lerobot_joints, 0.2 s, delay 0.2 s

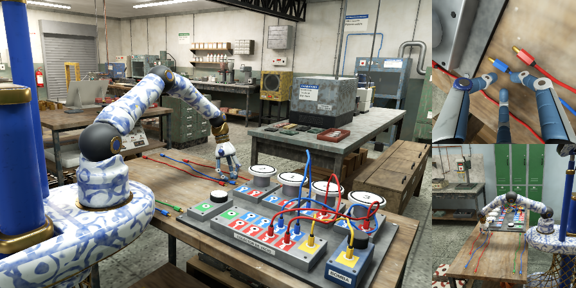R joints -19 56 -24 76 0 52 -86, 622 -35 884, 0 -33 -94, -1 94 -33, 28, tips 0 -22 147, 19 10 146, -20 11 147. Torso joints 571. Base. Camera -369 -773 1363, 74 62 -26, 65 -76 3
{"j1.pos": -19.2, "j2.pos": 56.3, "j3.pos": -23.9, "j4.pos": 76.1, "j5.pos": 0.4, "j6.pos": 52.0, "j7.pos": -85.6, "grip.pos": 20, "thumb_x.pos": 0.0, "thumb_y.pos": -22.0, "thumb_z.pos": 146.5, "index_x.pos": 19.0, "index_y.pos": 10.0, "index_z.pos": 146.3, "middle_x.pos": -19.6, "middle_y.pos": 11.0, "middle_z.pos": 146.6, "t1.pos": 571.2, "forward.pos": 0.0, "left.pos": 0.0, "turn_left.pos": 0.0}

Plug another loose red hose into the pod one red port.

{"j1.pos": -18.0, "j2.pos": 58.8, "j3.pos": -23.4, "j4.pos": 70.8, "j5.pos": 0.5, "j6.pos": 54.5, "j7.pos": -85.6, "grip.pos": 21, "thumb_x.pos": 0.0, "thumb_y.pos": -21.8, "thumb_z.pos": 146.8, "index_x.pos": 20.0, "index_y.pos": 12.0, "index_z.pos": 146.6, "middle_x.pos": -19.2, "middle_y.pos": 11.4, "middle_z.pos": 146.8, "t1.pos": 571.2, "forward.pos": 0.0, "left.pos": -0.1, "turn_left.pos": 0.0}
